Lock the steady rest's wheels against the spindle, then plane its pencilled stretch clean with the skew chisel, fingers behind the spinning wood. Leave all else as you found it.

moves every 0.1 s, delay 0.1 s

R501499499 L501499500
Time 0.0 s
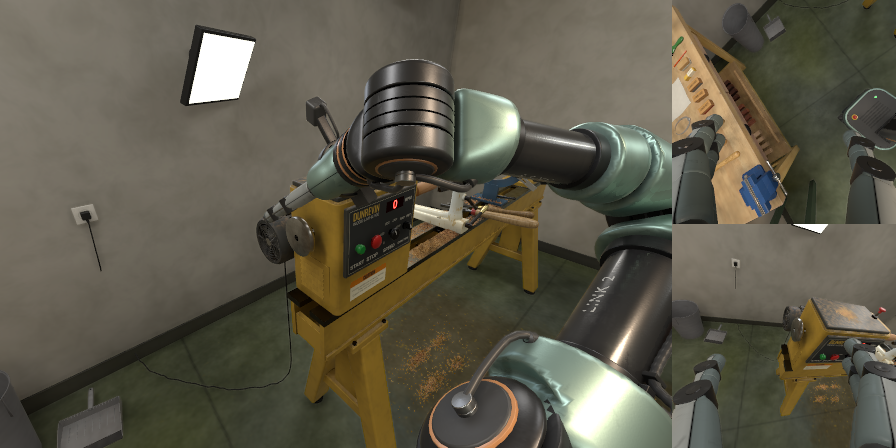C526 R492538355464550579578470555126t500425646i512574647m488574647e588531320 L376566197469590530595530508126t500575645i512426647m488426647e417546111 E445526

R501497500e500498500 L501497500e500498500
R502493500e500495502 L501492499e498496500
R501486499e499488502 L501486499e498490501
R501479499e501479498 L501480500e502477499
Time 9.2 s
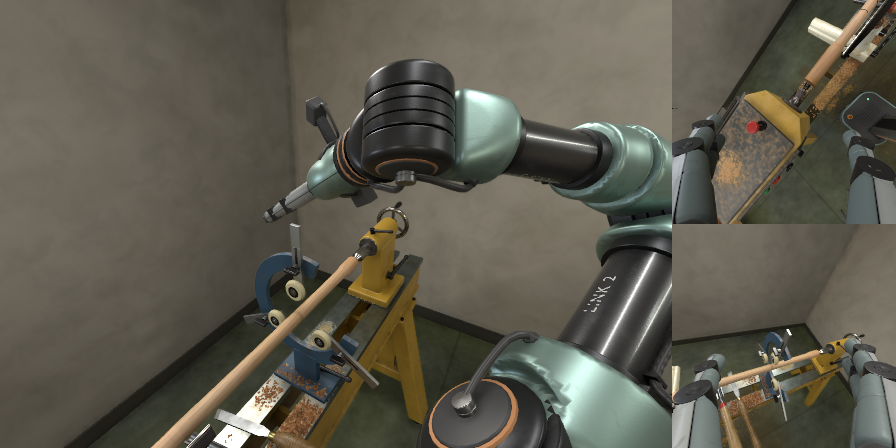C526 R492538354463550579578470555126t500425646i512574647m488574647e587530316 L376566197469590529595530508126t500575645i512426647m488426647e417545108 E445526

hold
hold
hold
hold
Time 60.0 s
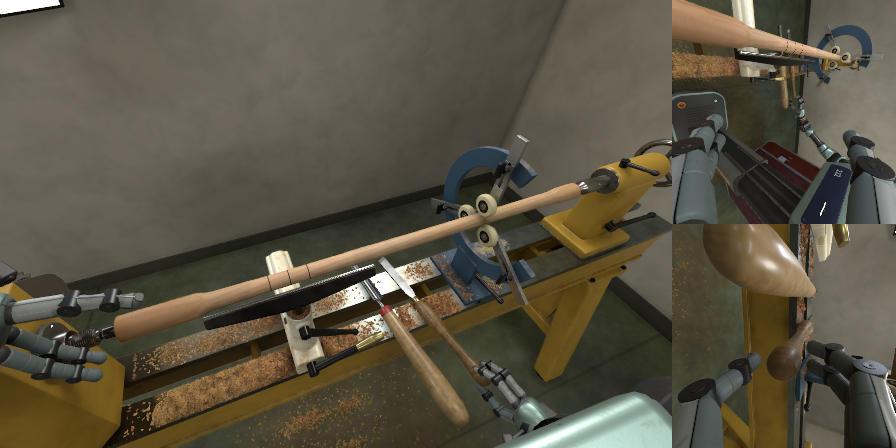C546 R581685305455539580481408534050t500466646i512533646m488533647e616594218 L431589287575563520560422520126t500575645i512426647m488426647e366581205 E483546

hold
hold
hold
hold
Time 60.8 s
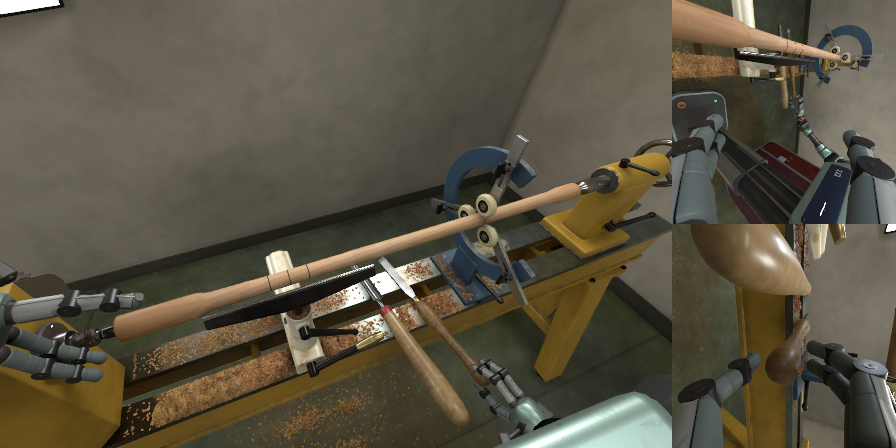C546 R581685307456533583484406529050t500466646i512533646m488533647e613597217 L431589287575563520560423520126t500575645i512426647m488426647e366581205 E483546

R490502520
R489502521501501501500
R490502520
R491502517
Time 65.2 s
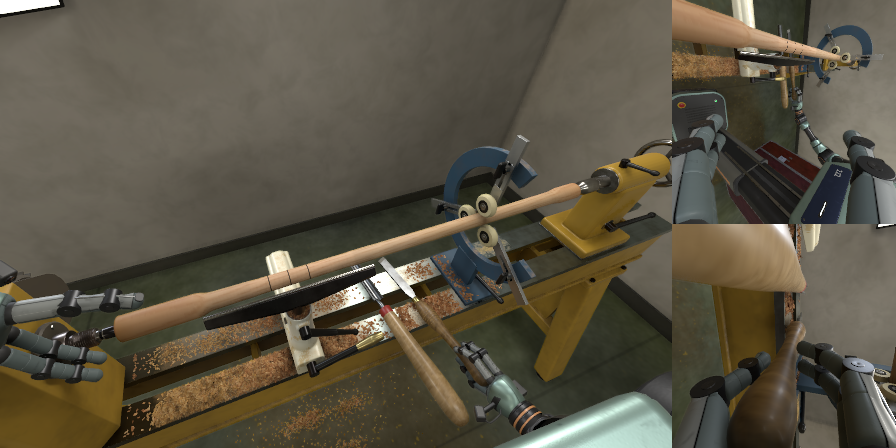C546 R575687319457528585487404525029t500476645i512522646m488523647e606607221 L431589287575563520560422520126t500575645i512426647m488426647e366581205 E483546

Rt500505500i500495500m500494500
Ri500496500
Ri500496500m500494500
Rt500499500i500495500m500496499
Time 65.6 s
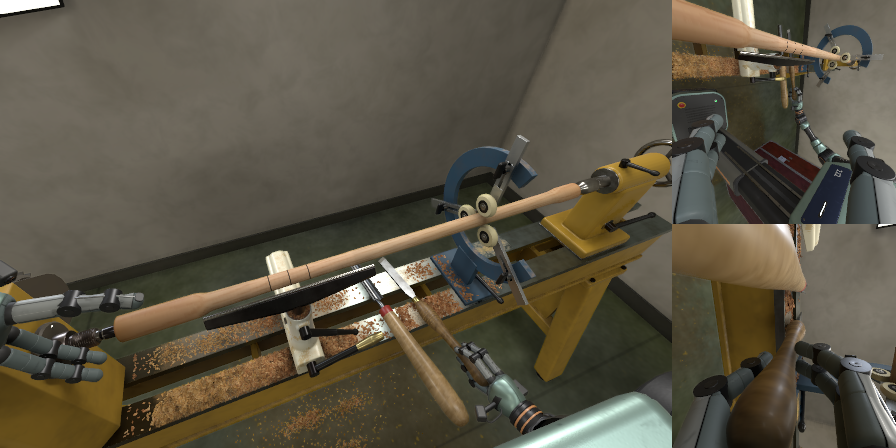C546 R575687319457529585487404525022t500480645i512519646m488518647e607607221 L431589287575563520560422520126t500575645i512426647m488426647e366581205 E483546

Rt500505498i500497499m500495498
Rt500515494i500490496m500489495
Rt500517494i500490496m500488496
Rt500515494m500488496
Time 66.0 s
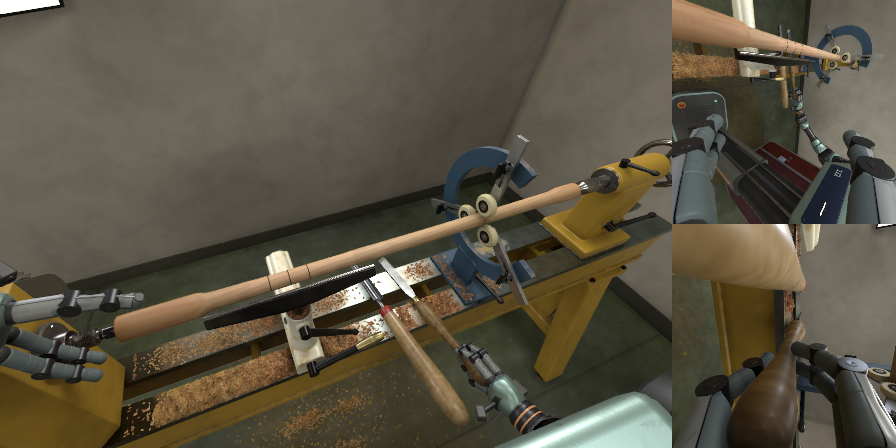C546 R575687319457528585487404525016t500483644i512515645m488516646e606607221 L431589287575563520560422520126t500575645i512426647m488426647e366581205 E483546

Rt500516493i500489496m500487495
Ri500490496
Rt500514493
Rt500514494i500491497
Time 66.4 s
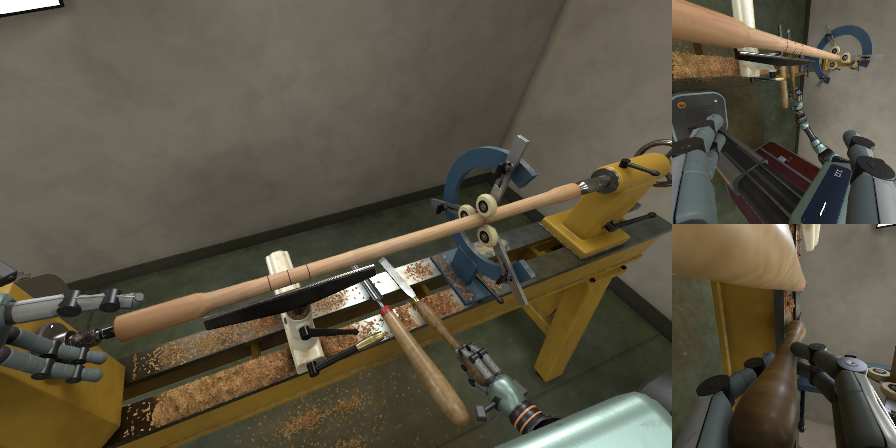C546 R575687319457528586487404525015t500483644i512515645m488516646e606607221 L431589287575563520560422520126t500575645i512426647m488426647e366581205 E483546

hold
hold
hold
hold
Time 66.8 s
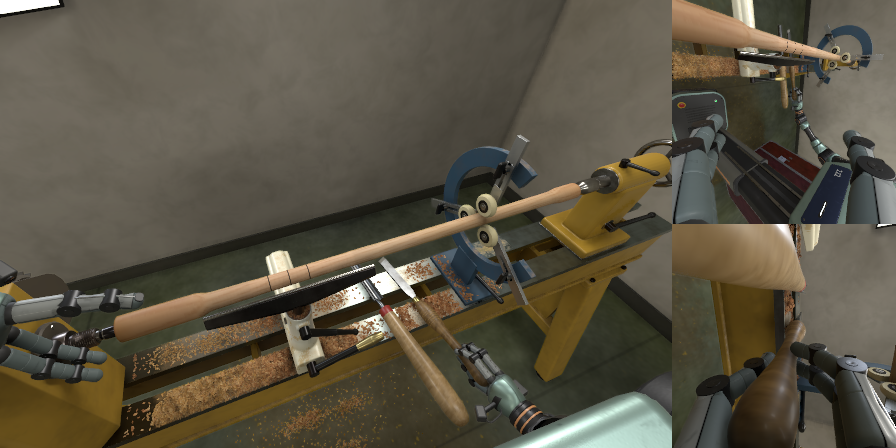C546 R575687319457528586487404525015t500483644i512515645m488516646e606607221 L431589287575563520560422520126t500575645i512426647m488426647e366581205 E483546

R500497499502500500500
R500494499504500502500
R500491499507500504500
R500488499509500505500
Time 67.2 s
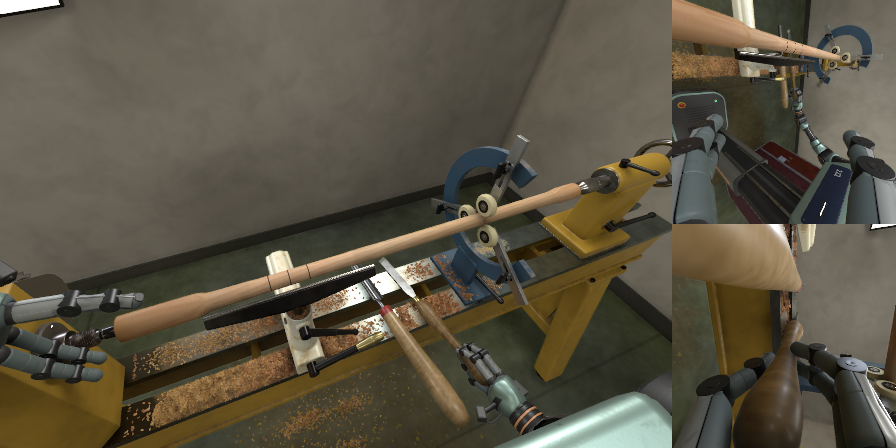C546 R575685319456524587489403522015t500484644i512515645m488516646e606607221 L431589287575563520560422520126t500575645i512426647m488426647e366581205 E483546

R500486499511500505500
R500486499511500505500i500489496
R501486499511500505500t500515494i500486494m500484494
R501485499511500506500t500518492i500483492m500481491
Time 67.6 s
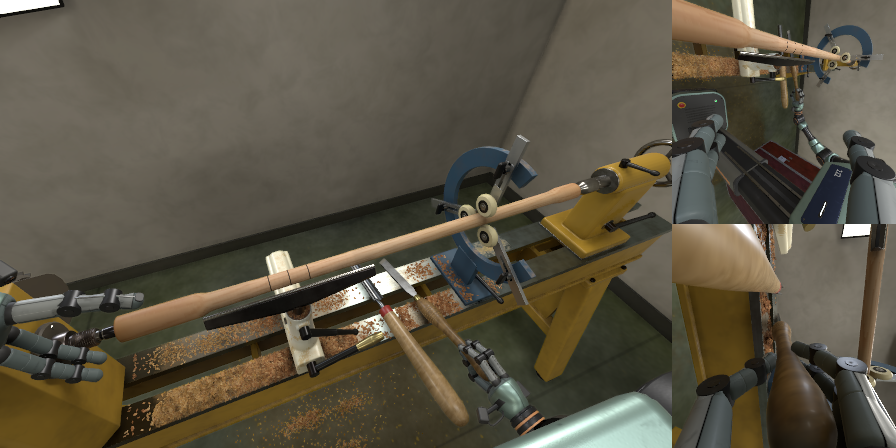C546 R575680319455508589496400507013t500486643i512516646m488516647e604609221 L431589287575563520560422520126t500575645i512426647m488426647e366581205 E483546

R500483499511500506500t500519492i500481491m500478490
R499479500512500506500t500519491
R500475500511500505500
R500471500510500505500
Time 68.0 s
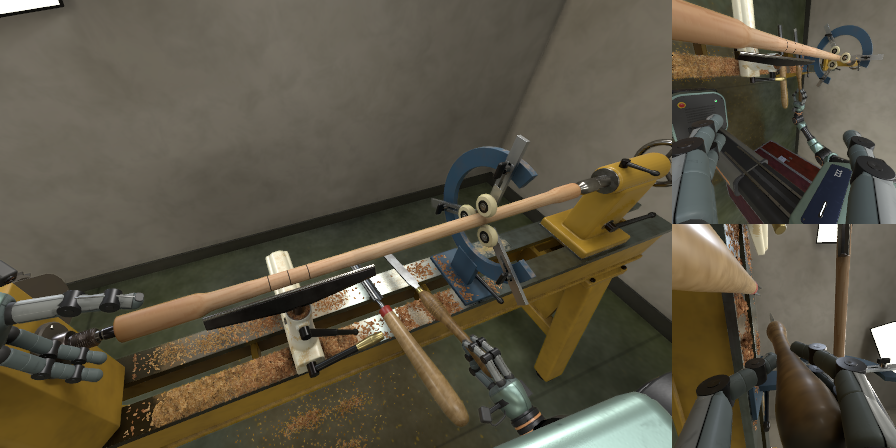C546 R575673319455493589503400494013t500486643i512515646m488516647e602611222 L431589287575563520560422520126t500575645i512426647m488426647e366581204 E483546

R500472499508500504500
R500476499506500503500
R500486499
hold
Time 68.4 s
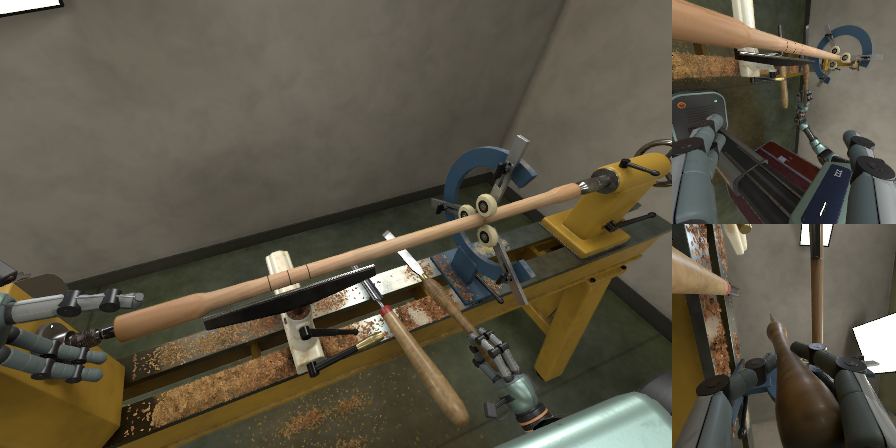C546 R575662319455485588507401486013t500486643i512515646m488516647e606608221 L431589287575563520560422520126t500575645i512426647m488426647e366581205 E483546

hold
hold
R500498499503500501500
hold
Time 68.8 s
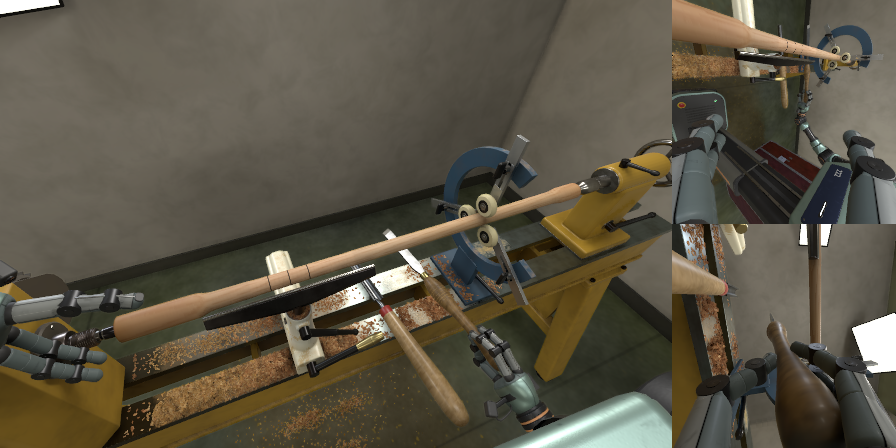C546 R575662319455484588507401486013t500486643i512515646m488516647e606607220 L431589287575563520560422520126t500575645i512426647m488426647e366581204 E483546

Rt500518493i500481491 B498502496
R500499499 B493507486
B485514471
B478522456
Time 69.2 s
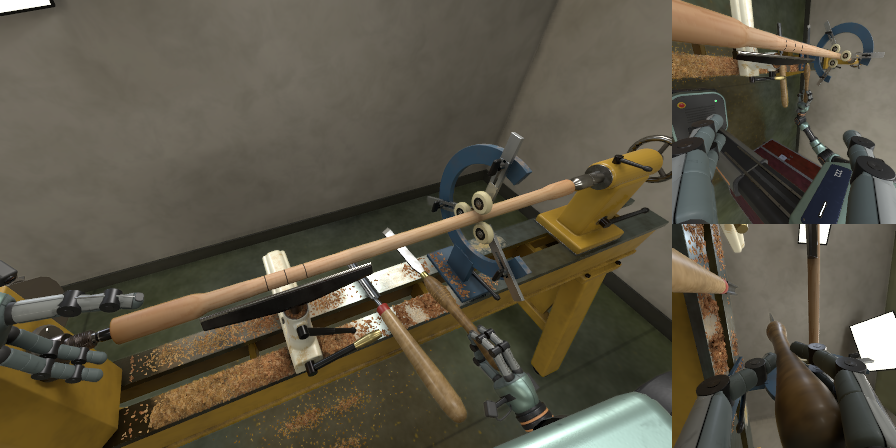C546 R575662319455484588507401486013t500485643i512515646m488516647e606607221 L430589287575563520560423520126t500575645i512426647m488426647e366581203 E483546

B471529443
B467534435
B464537428
R498498500502500502500 B463539425
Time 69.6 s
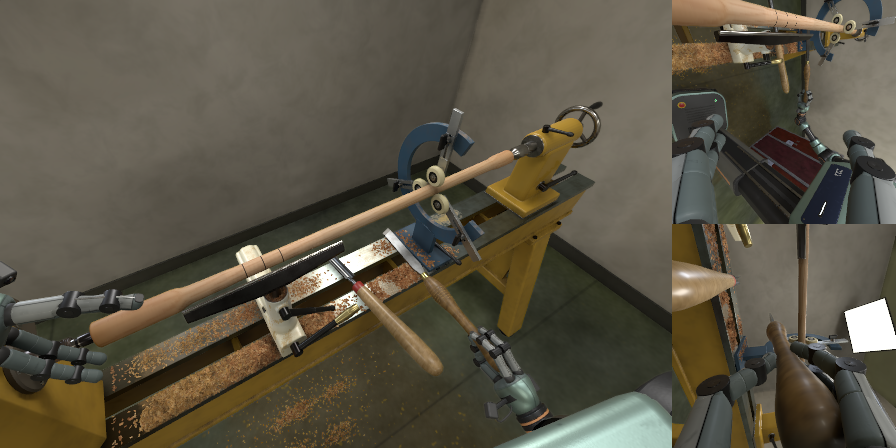C546 R575662319455484588507401485013t500485643i512515646m488516647e606607225 L431589287575563520560423520126t500575645i512426647m488426647e367580203 E483546

R499499502 B463539424
B466536429
B470531438
B475526448
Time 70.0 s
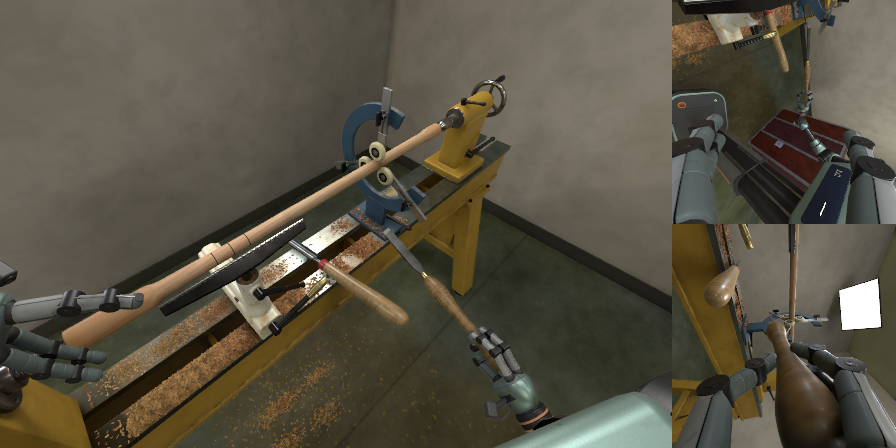C546 R575662320455483588507401485013t500485643i512515646m488516647e606608226 L431589287575563520560422520126t500575645i512426647m488426647e368582204 E483546

B481519462
B489511478
hold
hold
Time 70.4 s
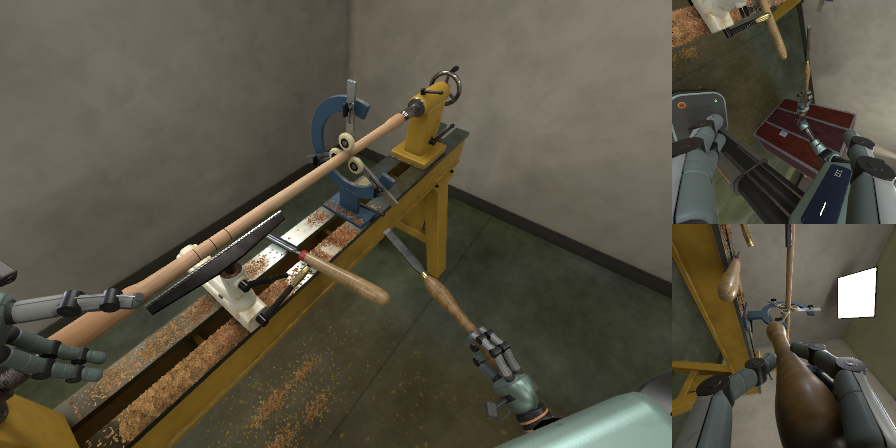C546 R575662320455483588507401485013t500485643i512515646m488516647e606608223 L431589287575563520560422519126t500575645i512426647m488426647e367582206 E483546

hold
Rt500518493i500481490m500478489
hold
hold
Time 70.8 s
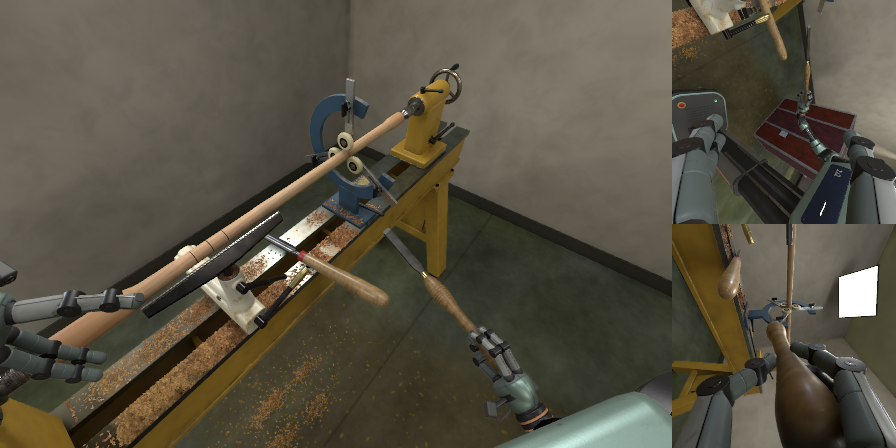C546 R575662319455484588508401486013t500485643i512515646m488515646e605608220 L430589287575563520560423520126t500575645i512426647m488426647e366581204 E483546

R499497497502500500500
R500498499
hold
hold
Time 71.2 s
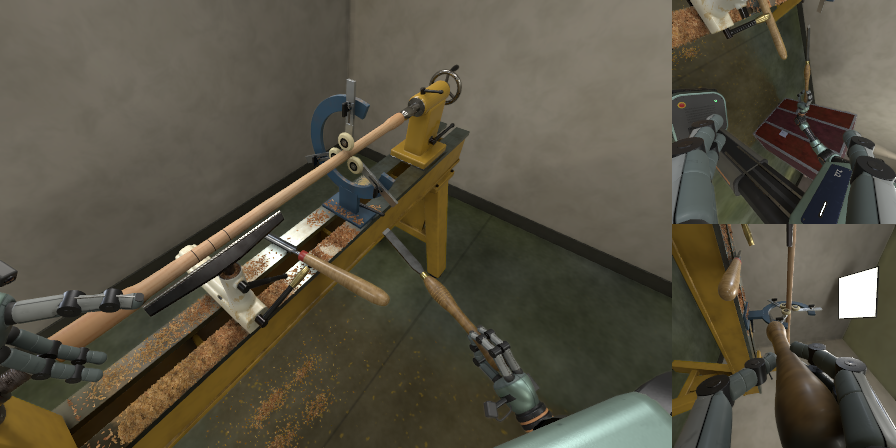C546 R575662319455484588507401485013t500485643i512514646m488515646e606607221 L431589287575563520560422520126t500575645i512426647m488426647e366581205 E483546

R492496496502498502500 L504510504502497500500t500497500i500503500m500503500
R482492491503496502500 L507522508504494500500t500489500i500511500m500511500
R475490488504494503500 L509536512507490501500t500488500i500512500m500512500
R472488487504493503500 L510546515509486501500t500489500i500511500m500511500
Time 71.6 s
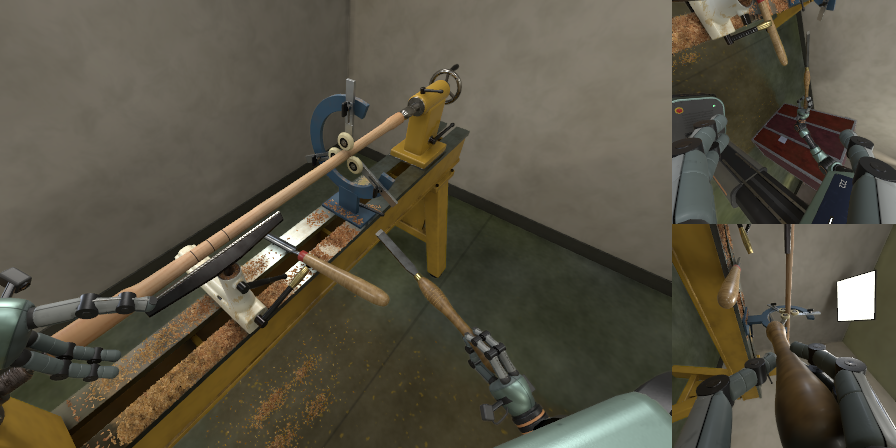C546 R569660316451482586509402485013t500485643i512514646m488515646e604607218 L433598291573562529559422520113t500566646i512435647m488435647e368585201 E483546

R472488487503493504500 L509550513510484501500t500492500i500511500m500511500
R473488487503493504500 L508550510511484501500t500494500i500504500m500504500
R473488487503493503500t500517494 L505548505512483501500t500495500i500504500m500504500
R473487487504493503500 L501545501511483501500t500498500i500500499m500500499
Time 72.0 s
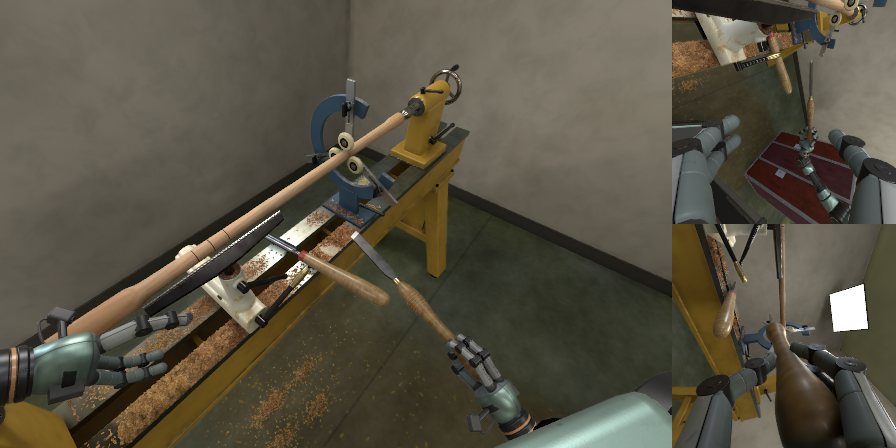C546 R559656312445479581514402484013t500485643i512514646m488515646e603607215 L436616296565557551555419521097t500558646i512443647m488443647e374592193 E483546

R474486487504494503500 L496541496510483502500t500498501i500507500m500507500
R473486487504493503500 L492540494510482502500t500501500i500502500m500502500
R474486487503493503500 L488536490510482502500t500499499i500502500m500502500
R473486487503493503500i500480490 L485534486510482502500t500488500i500509501m500509501
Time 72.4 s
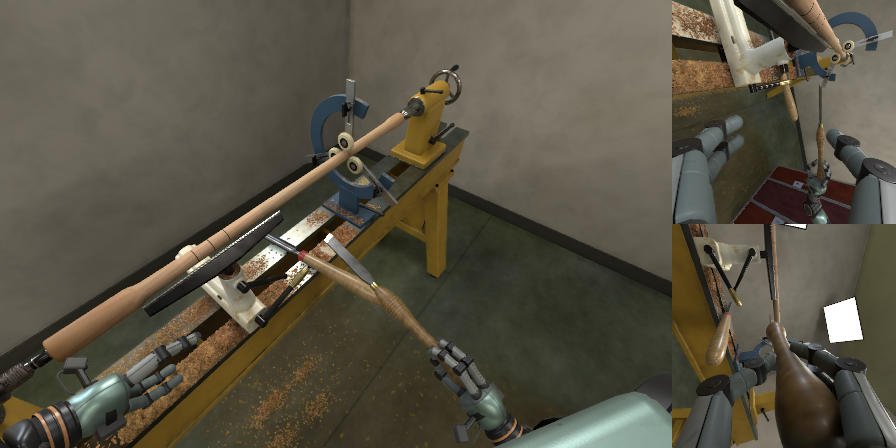C546 R547651307438475575518403483013t500485643i512514646m488515646e600608212 L433633296548549573551417522092t500557646i512447647m488447647e386599178 E483546

R474486487503494503500 L484529483509482502500t500498499i500500499m500500499
R474485487503494503500 L484527481508482502500t500495500i500504500m500504500
R474485487503493503500 L483523478508482503500t500504499i500496499m500496499
R475485487503493503500 L482520477507482503500i500497500m500497500
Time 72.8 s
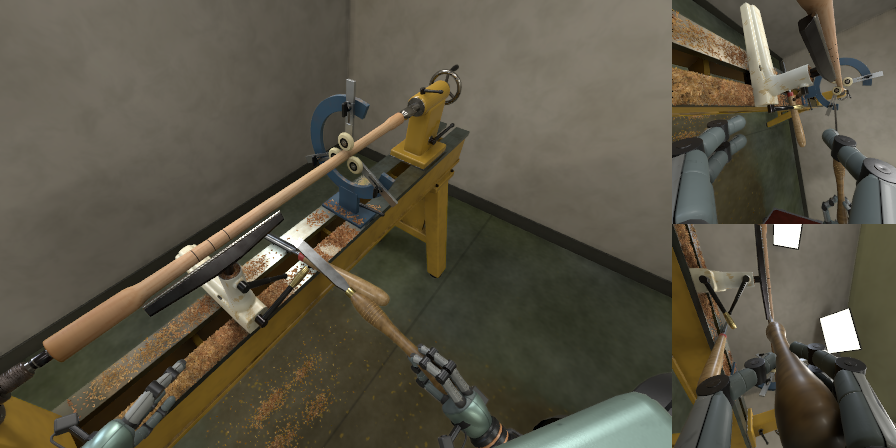C546 R536645302433473569522404483013t500485643i512514646m488515646e595608207 L426645289526540588547415524084t500551646i512450647m488450647e401601163 E483546

R475484488503493503500 L479518475506482504500t500503500
R475483488503494503500 L477517473506481504500
R474483488503494502500 L477514471505480505500
R474484489502494502500 L477513470505480505500
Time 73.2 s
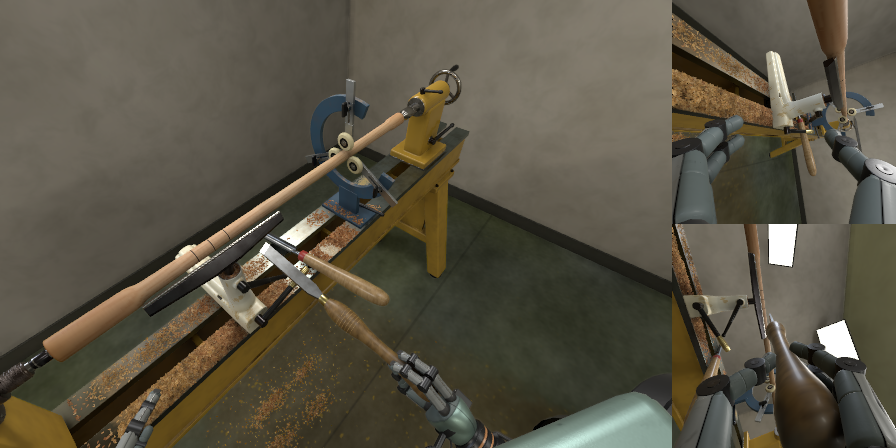C546 R525639296428470562525405483013t500485643i512514646m488515646e590608203 L416653278500532595545416529089t500554646i512448647m488448647e415598153 E483546

R475484490502493502500 L477511469505481504500
R474484491502493502500 L477509469505481504500
R472486494502494501500 L477507468505481505500
R471489498501495499500 L477507468505481505500
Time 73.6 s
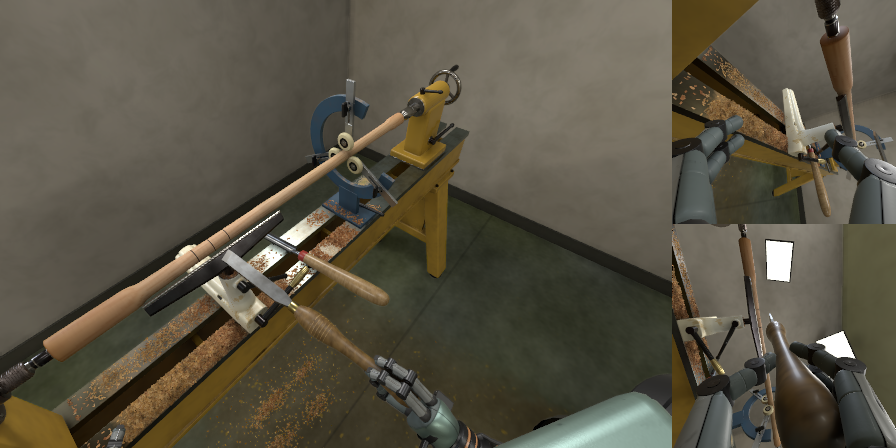C546 R514633292423469555527405484013t500485643i512514646m488515646e583608198 L406657265472525593542416535089t500554646i512448647m488448647e427596148 E483546

R473493504499496498500 L476506467505481505500
R477498509498497497500 L476505466505481505500
R482502512498498497500 L476504464505481505500
R487504511499499497500t500516494i500480489m500478488 L476504464505481505500
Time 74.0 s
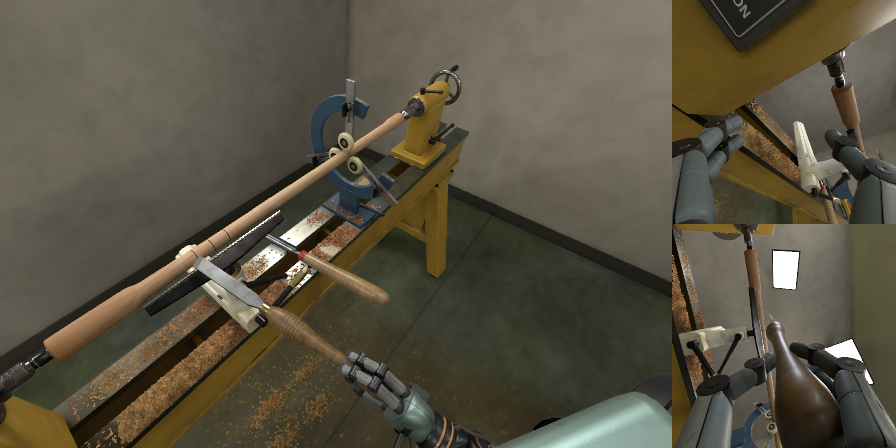C546 R503631294419474552523403488013t500485643i512514646m488515646e573610196 L396659251447515583538416540089t500554646i512448647m488448647e435595146 E483546

R492503508499500498500 L476502461505481505500
R497502504 L476501461505481506500
R499500502500500500500 L475499458505481506500
L475498457505481505500
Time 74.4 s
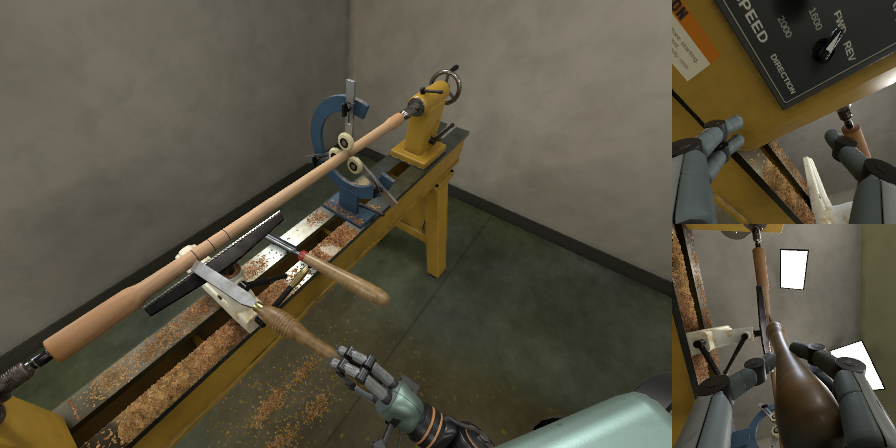C546 R500633296417479552519402490013t500485643i512514646m488515646e570612197 L385660234426505567534416543089t500554646i512448647m488448647e438595146 E483546

R500500501499500500500 L473496455505480505500
L472496456505480506500
R500500500500500501500 L470495458505481506500
R500500500500500501500 L468494459506481506500
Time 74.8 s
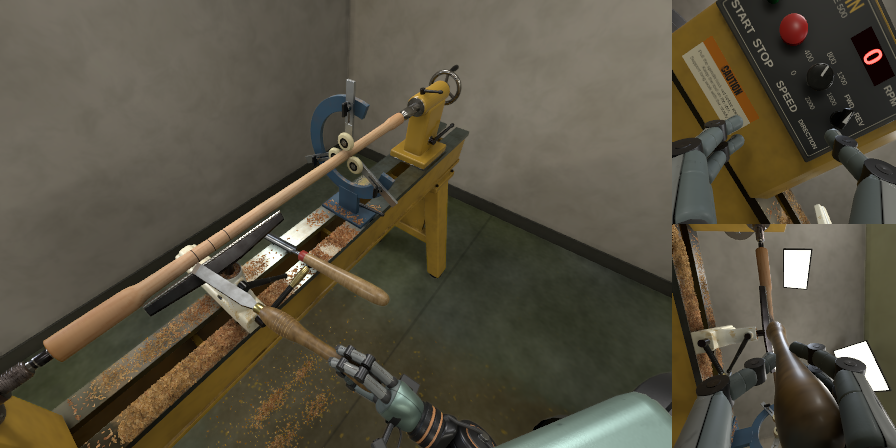C546 R500633296417481553517402492013t500485643i512514646m488515646e570612197 L373658215411494545528416546089t500554646i512448647m488448647e436595146 E483546

R500500500500500500500 L466493461506481506500
R500500501500500500500 L465493462505480506500
R500500501499500499500 L463492464505480505500
R500501501 L463492466505481505500
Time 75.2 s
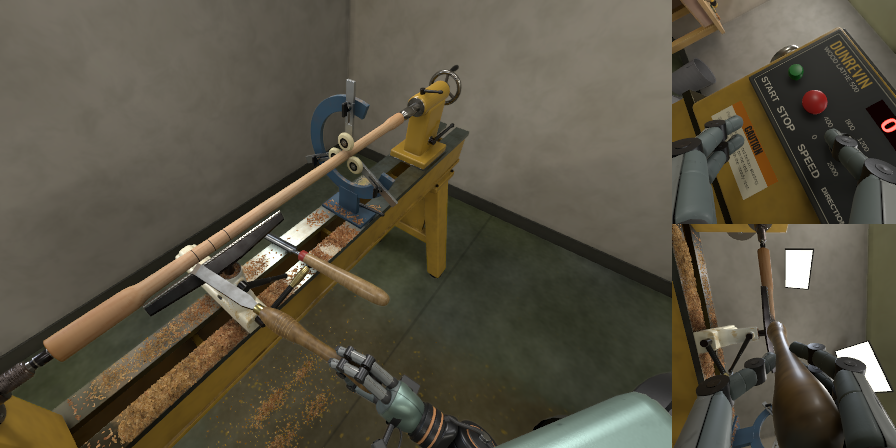C546 R500634296417483553516402493013t500485643i512514645m488515646e570611197 L359655197403484519523414546089t500554646i512447647m488448647e429596148 E483546

L461492467505481506500
R500501501500500500500 L462491470505482506500
R500500501499500499500 L469492478504485504500
L477494485503488503500
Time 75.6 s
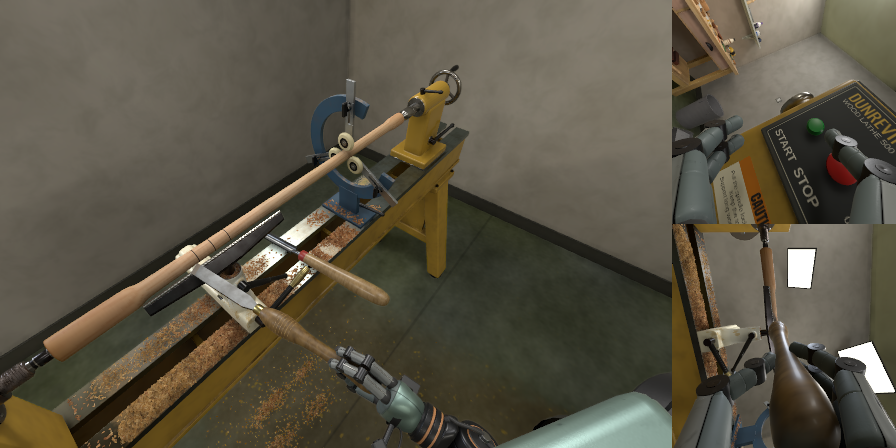C546 R500634296417485553514401494013t500484644i512514645m488515646e570611196 L343651183403476493519413545089t500554646i512447647m488447647e417596151 E483546

L488496493
hold
L501499500
hold
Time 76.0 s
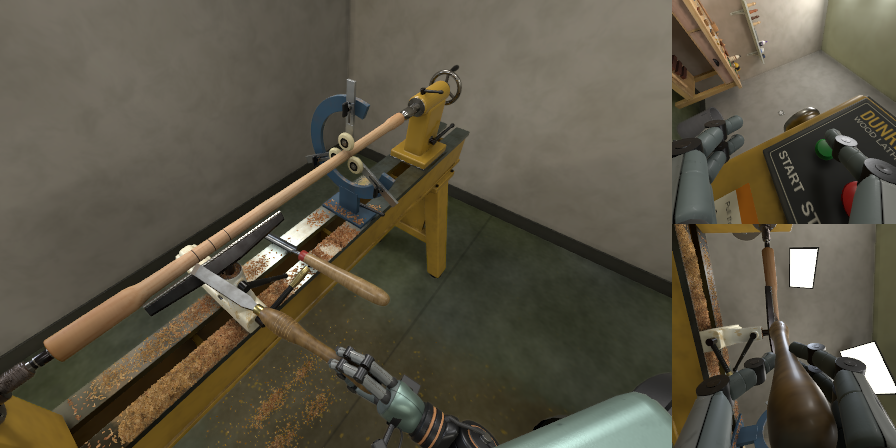C546 R500635296416486553513401495013t500484644i512513645m488515646e571611196 L339650180405474485517412545089t500554646i512447647m488447647e412596153 E483546

hold
hold
R500499502 L500499503
L500500504
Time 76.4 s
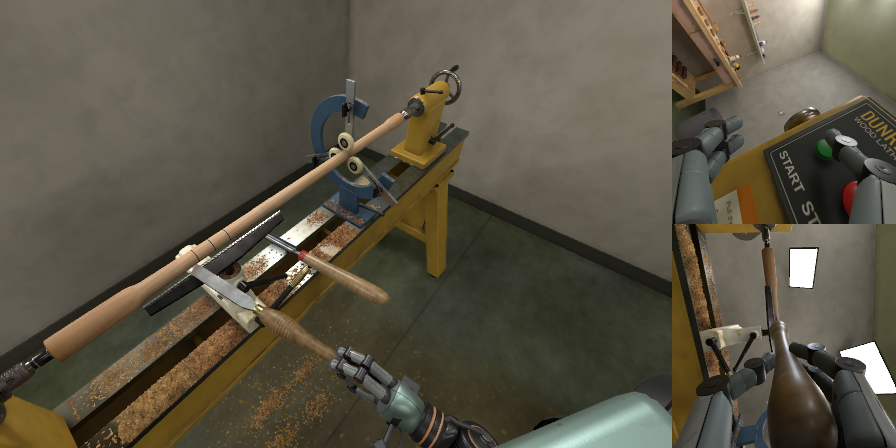C546 R500634296416486553513401495013t500484644i512513645m488515646e571611196 L339650180405474485517412545089t500554646i512447647m488447647e412596153 E483546

hold
hold
R501500501
hold
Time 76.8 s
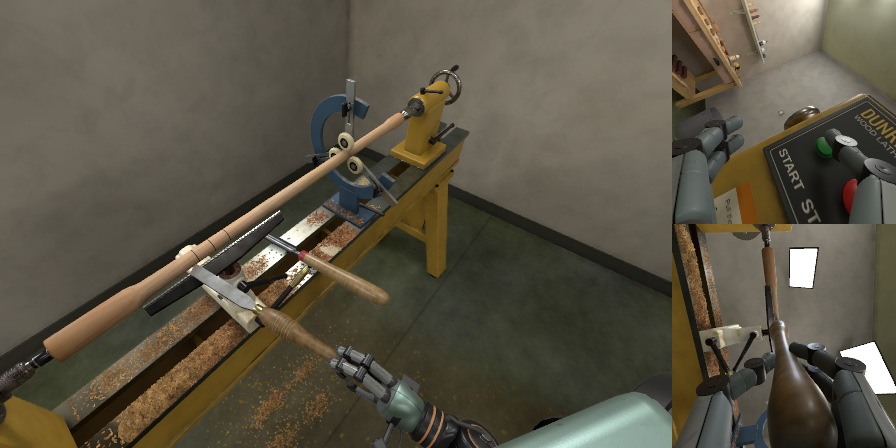C546 R500634296416486553513401495013t500484644i512513645m488515646e571611196 L339651180405474485517412545089t500554646i512447647m488447647e412597154 E483546

L498499502
L492499508
L487499513
L487499513
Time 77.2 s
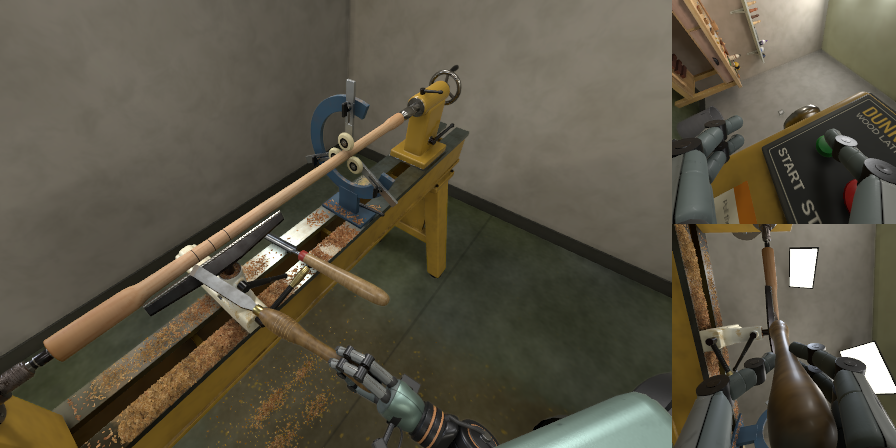C546 R500635297416486553513401495013t500484644i512513645m488515646e571611196 L336651183405474485517412545089t500554646i512447647m488447647e410598155 E483546

L489499511
L490499510
R500499501 L490499510
L490499509
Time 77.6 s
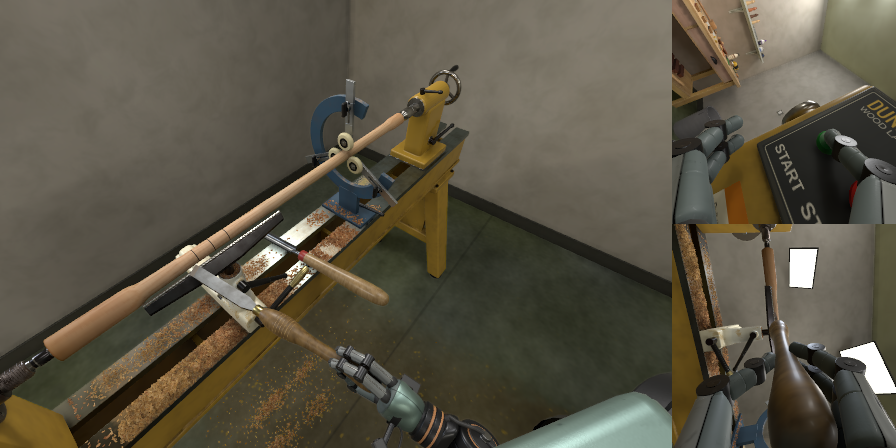C546 R500635297416486553513401495013t500484644i512513645m488515646e570611197 L333650186405473485518412544088t500553645i512447647m488447647e408599158 E483546

hold
Lt500502500
Lt500503500
hold
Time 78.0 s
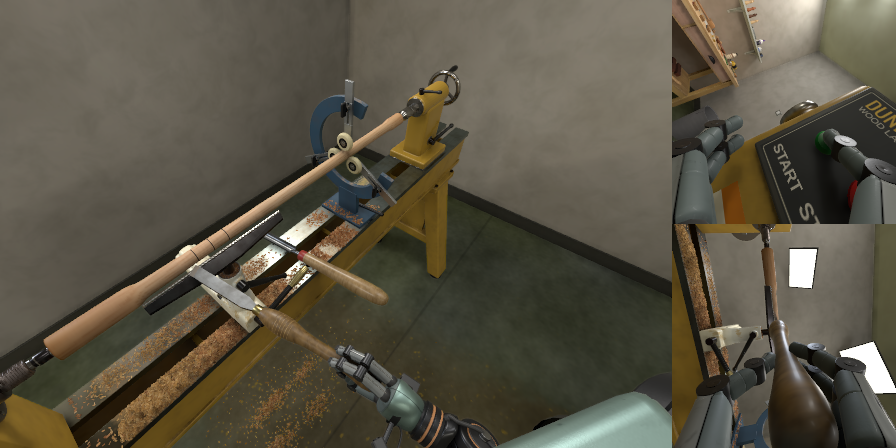C546 R500634297416486553513401495013t500484644i512513645m488515646e569611197 L332650186405472485519412544088t500552645i512447647m488447647e407600159 E483546

L492500507498499497500t500504500
Lt500504501
hold
L494500506t500504501
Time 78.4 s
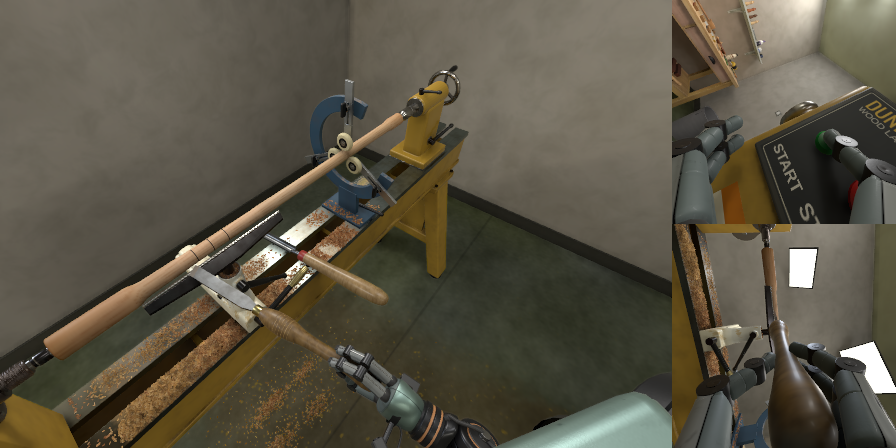C546 R500635297416486553513401495013t500484644i512513645m488515646e569611197 L332650186405472484519412544088t500553645i512447647m488447647e407600159 E483546

L501500499
L511499495498501497500t500505500
L524498500496504497500
L536497508495507497500t500501500
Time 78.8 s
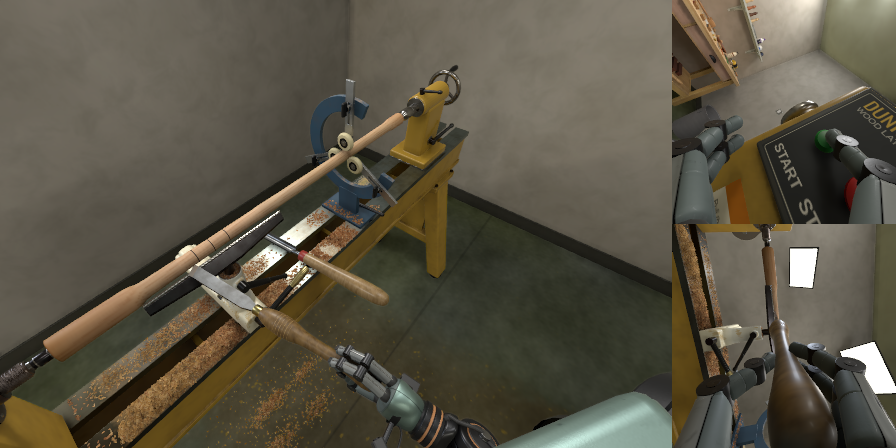C546 R500635297416486553513401495013t500484644i512513645m488515646e571611196 L336650184405473486518412544091t500556646i512447647m488447647e410599156 E483546

L543495520494511498500t500498500
L544493531494514498500
L541492538493515498500
L539492542493516499500t500499500
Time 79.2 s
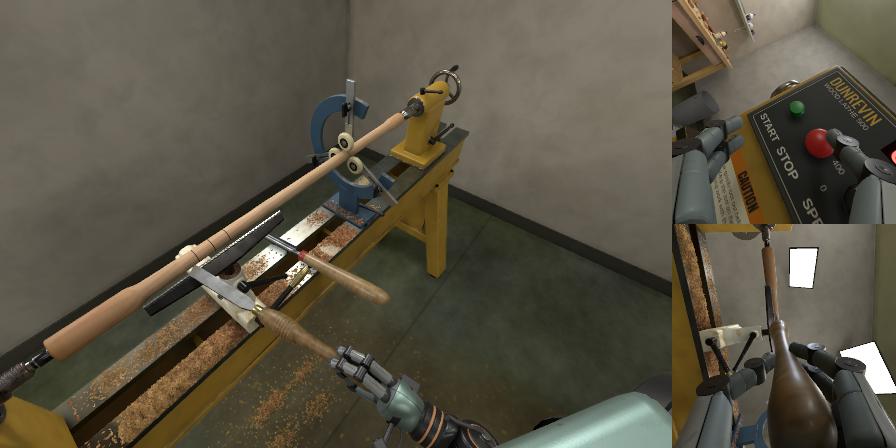C546 R500635297416486553513401495013t500484644i512513645m488515646e570611196 L353649194403476504522415548090t500555646i512447647m488447647e420597151 E483546

L537492543493516499500
L536492544493515499500
L534491544493515499500
L534490544493516500500
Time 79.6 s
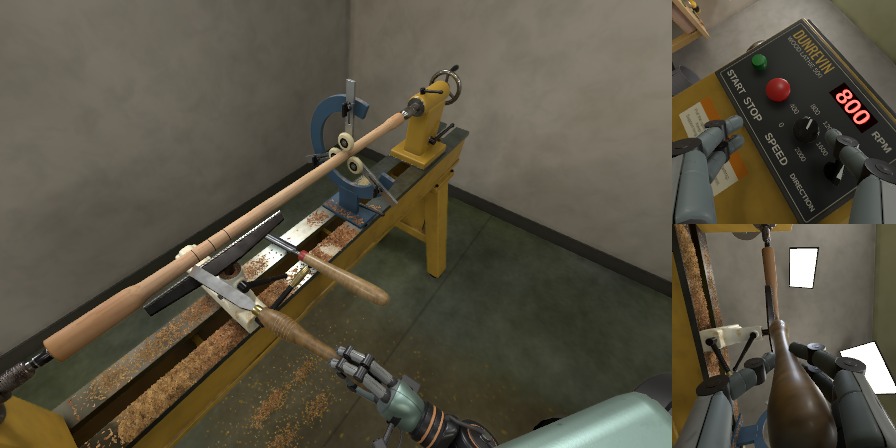C546 R500635296416486553513401495013t500484644i512513645m488515646e571611196 L370645214406480529532420551090t500555646i512447647m488447647e435596147 E483546

L534490544493516500500
L533490545493515500500
L532489546493515500500
L530489546492516501500
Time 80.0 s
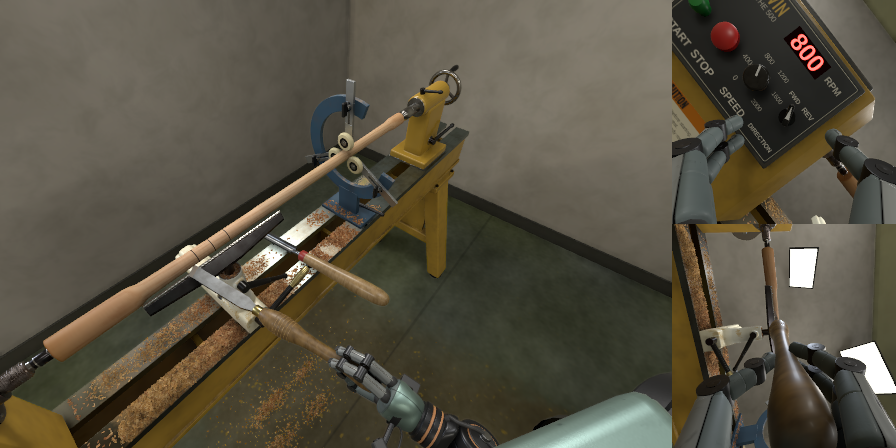C546 R500635297416486553513401495013t500484644i512513645m488515646e570611196 L383641233414484549543425551090t500555646i512447647m488447647e446597147 E483546

L530488547492516501500
L530487548492517501500
L529486547492517502500
L528485547492517502500
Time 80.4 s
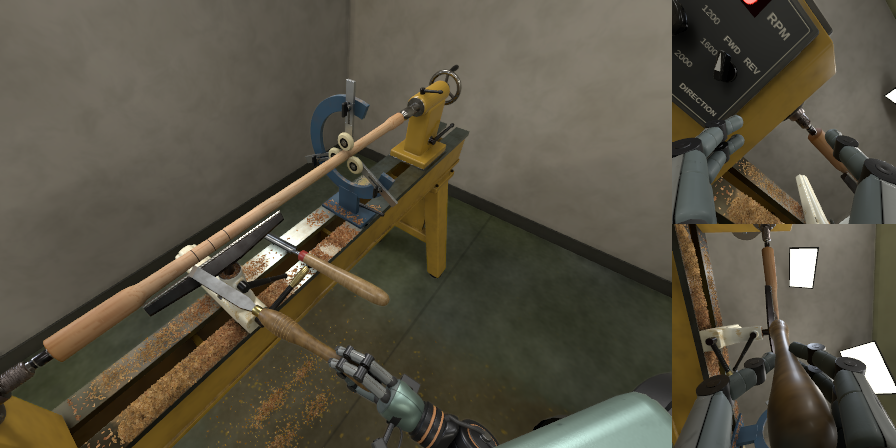C546 R500635297416486553513401495013t500484644i512513645m488515646e570611196 L394636250426489566553431548090t500555646i512447647m488447647e453597149 E483546

L526485547492517502500
L526484548492518503500
L524483549491519504500
L522483547491518504500
